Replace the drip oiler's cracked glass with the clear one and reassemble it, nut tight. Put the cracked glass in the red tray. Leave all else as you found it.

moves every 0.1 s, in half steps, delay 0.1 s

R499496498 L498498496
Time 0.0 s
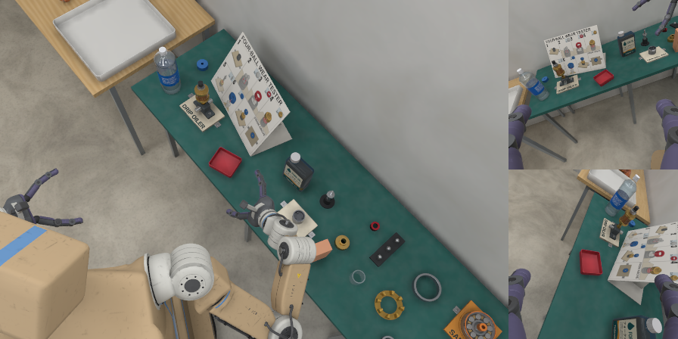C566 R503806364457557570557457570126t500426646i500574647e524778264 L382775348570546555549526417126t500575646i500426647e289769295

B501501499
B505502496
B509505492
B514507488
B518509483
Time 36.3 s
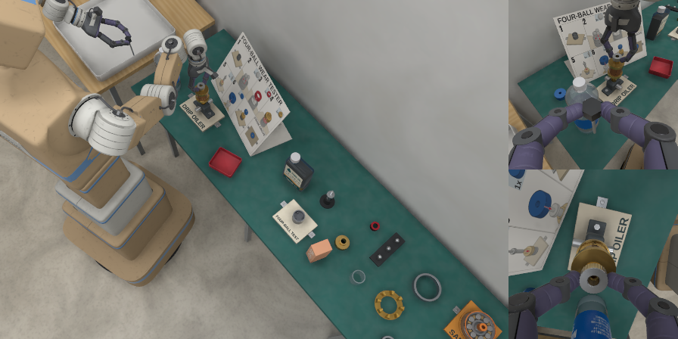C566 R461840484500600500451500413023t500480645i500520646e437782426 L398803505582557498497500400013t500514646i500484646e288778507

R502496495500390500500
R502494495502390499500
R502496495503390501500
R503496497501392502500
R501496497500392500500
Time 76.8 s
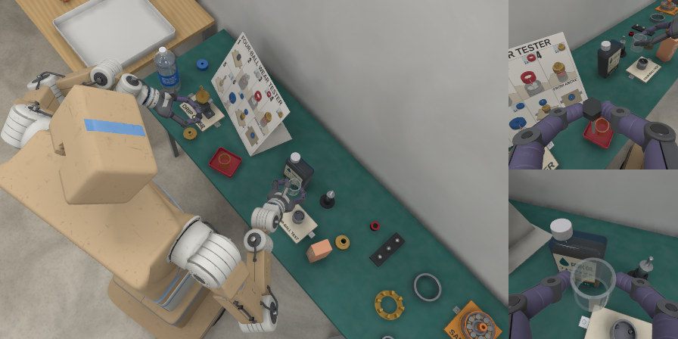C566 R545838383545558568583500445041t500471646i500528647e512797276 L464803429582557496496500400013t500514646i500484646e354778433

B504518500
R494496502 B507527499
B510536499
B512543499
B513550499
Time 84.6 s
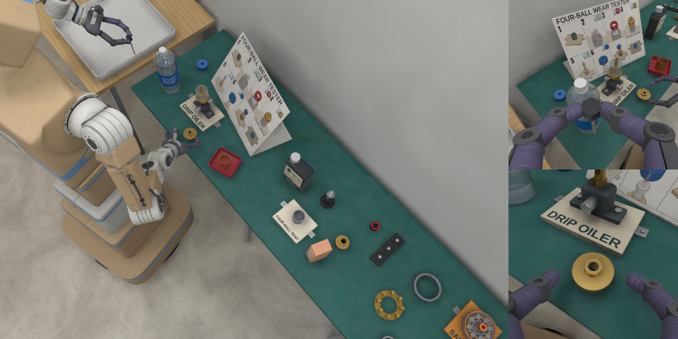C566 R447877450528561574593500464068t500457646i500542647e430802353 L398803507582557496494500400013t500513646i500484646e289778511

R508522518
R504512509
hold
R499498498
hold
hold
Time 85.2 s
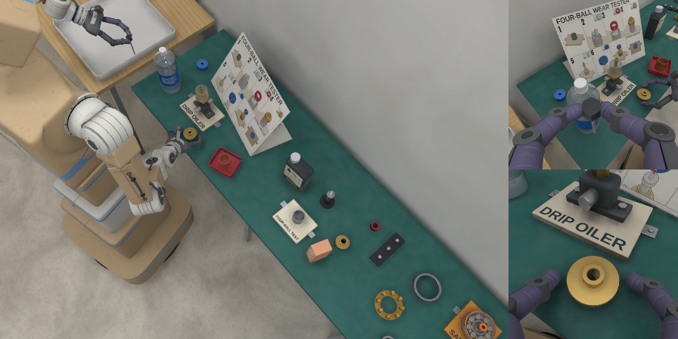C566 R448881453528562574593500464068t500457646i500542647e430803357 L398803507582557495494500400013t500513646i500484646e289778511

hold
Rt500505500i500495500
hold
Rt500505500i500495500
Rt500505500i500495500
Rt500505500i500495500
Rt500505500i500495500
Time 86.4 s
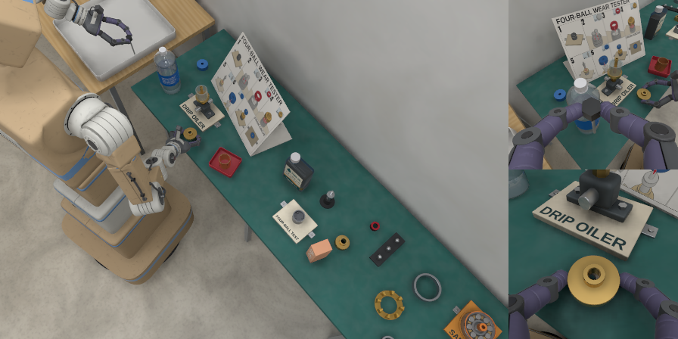C566 R448881453528562574593500464049t500467646i500533647e430803357 L398803507582557495494500400013t500513646i500484646e289778511

Rt500515497i500479495
R499492498
R499484498
R500468500 Lt500488495i500519492
R502450504e516490482
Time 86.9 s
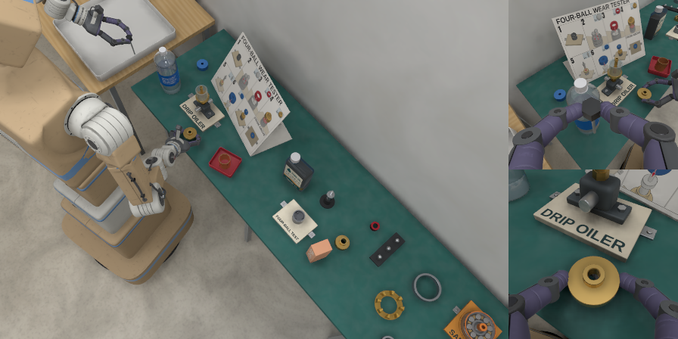C566 R448879453528562573593500464048t500468646i500532647e430803356 L398803507582557495494500400013t500513646i500484646e289778511

R507430517e524490486
R515416535e527494497
R523406549e529496512
R526398556e531498522
R524400553e527500528
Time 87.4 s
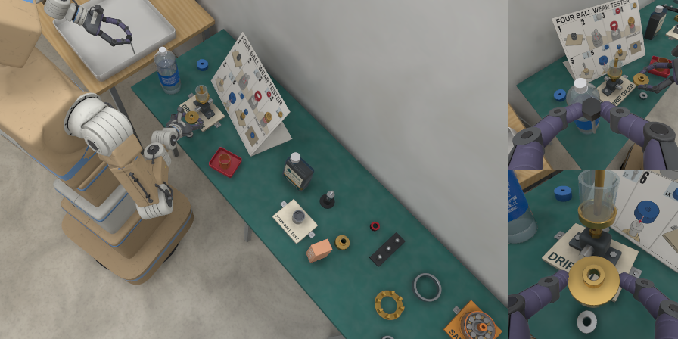C566 R453855464528562573593500464048t500468646i500532647e438800355 L398803507582557495494500400013t500513646i500484646e289778511

R525402550502502499500e524502536
R524414557e523504551
R527434569e522504569
R522464564e514504566
R514498538
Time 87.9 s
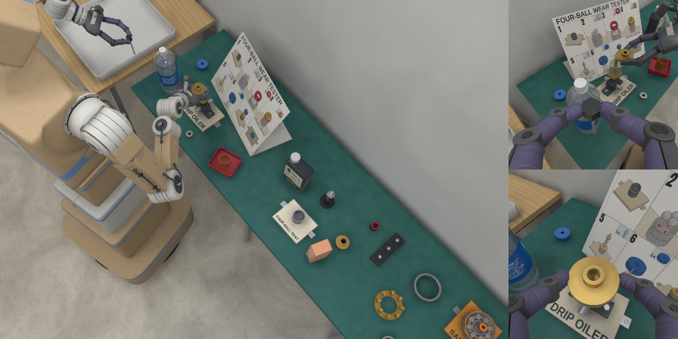C566 R460836480529562573593500463048t500468646i500532647e444801369 L398803507582557496494500400013t500513646i500484646e289778511

R504510516
R499506503
hold
hold
hold
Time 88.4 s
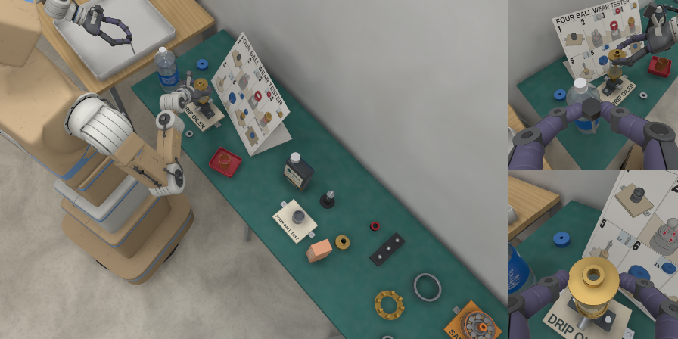C566 R460838483529561573593500463048t500468646i500532647e443802371 L398803506582557496494500400013t500513646i500484646e289778511

R501506497502500504500
R500514496502500506500
R500518496
R500520496
R499518498
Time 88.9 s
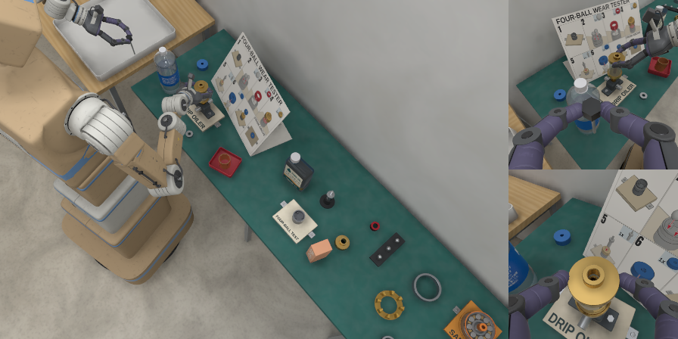C566 R461842482527561574593503464048t500468646i500532647e442802371 L398803507582557496494500400013t500513646i500484646e289778511

R499514498
R499512498
R498512496
hold
hold
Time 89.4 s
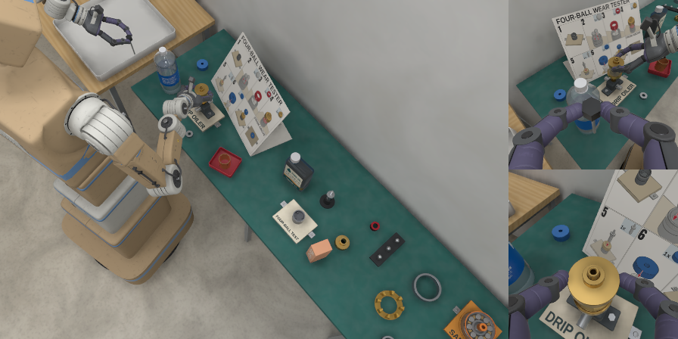C566 R461846483527561574593503463048t500468646i500532647e442802371 L398803507582557495494500400013t500513646i500484646e289778511

R499500498t500510498i500484497
R499498498t500503499i500494499
Rt500499500i500501500
R499496498t500497500i500503500
R498484494t500495500i500505500
R495470487497500499500t500491500i500509500
R488460472492496492500t500493500i500506500e515492485
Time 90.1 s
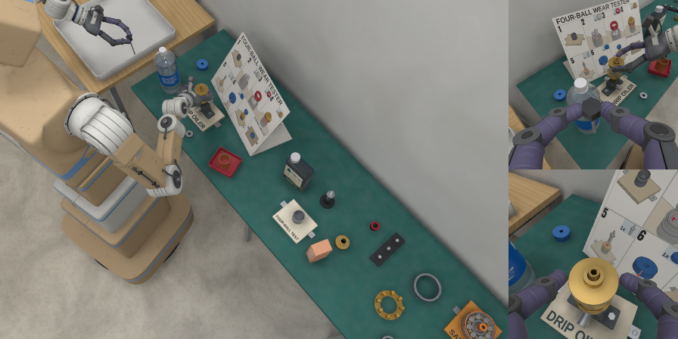C566 R460843481527562573593502463060t500461646i500538647e442802370 L398803507582557495494500400013t500513646i500484646e289778511

R483458464482488482500t500497500
R480482467461474464500
R478508474442458448500
R481522475434444450500
R483528470432434457500
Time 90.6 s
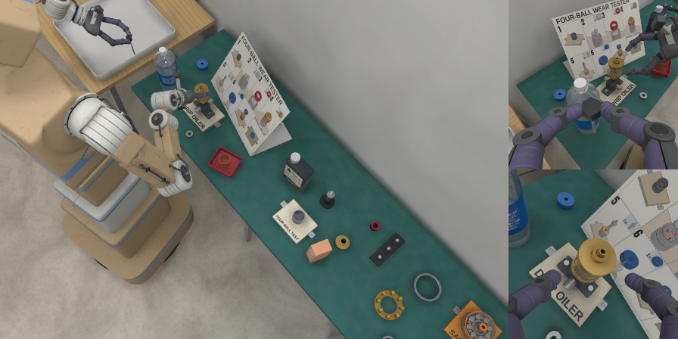C566 R455842473532577555592462501067t500458646i500541647e451798374 L398803507582557495494500400013t500513646i500484646e289778511

R486530462436426466500
R486534456440418475500
R487540453446414484500
R490548454448410489500
R491554463453408496500
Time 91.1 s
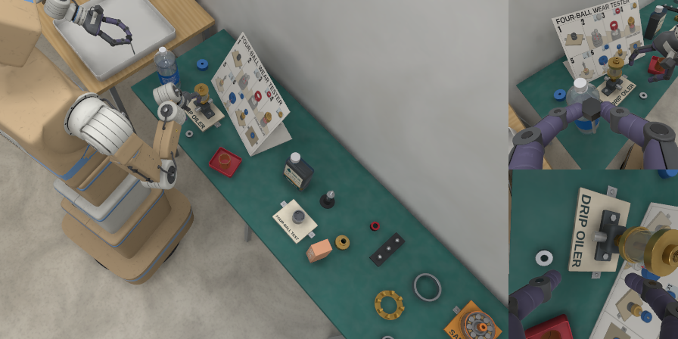C566 R452853461519594528547466581067t500458646i500541647e433804379 L398803506582557496494500400013t500513646i500484646e289778511

R492556471455408501500
R490556476461412505500
R490556480467416509500
R493540488476440510500
R497522493485464506500
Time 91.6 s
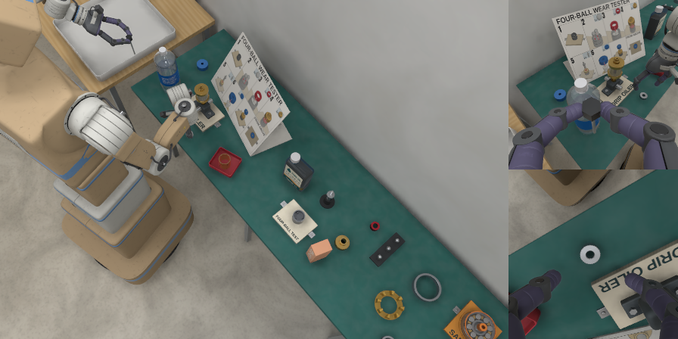C566 R449869455501600503475498597067t500458646i500541647e431803393 L398803507582557495494500400013t500513646i500484646e289778511

R500510494493482503500
hold
hold
R500496500
R500498500t500505500i500495500
R496512502
